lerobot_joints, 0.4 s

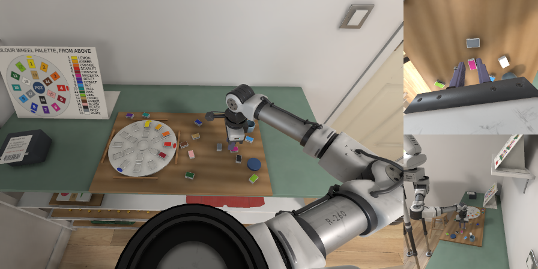R joints 81 86 -99 117 83 -84 -50, 638 -165 69, 0 1 -100, 100 -6 0, 27. Torso joints 686. Base. Head -7 53. Camera 243 -9 669, 60 -7 -80, -12 -99 0
{"j1.pos": 81.4, "j2.pos": 85.8, "j3.pos": -98.8, "j4.pos": 116.8, "j5.pos": 82.6, "j6.pos": -83.7, "j7.pos": -50.2, "grip.pos": 24, "t1.pos": 685.5, "forward.pos": 0.0, "left.pos": 0.0, "turn_left.pos": 0.0, "pan.pos": -6.9, "tilt.pos": 53.1}

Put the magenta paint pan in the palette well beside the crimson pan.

{"j1.pos": 82.8, "j2.pos": 84.8, "j3.pos": -100.8, "j4.pos": 114.5, "j5.pos": 80.8, "j6.pos": -82.1, "j7.pos": -59.5, "grip.pos": 24, "t1.pos": 685.5, "forward.pos": 0.0, "left.pos": 0.0, "turn_left.pos": 0.0, "pan.pos": -6.9, "tilt.pos": 53.1}
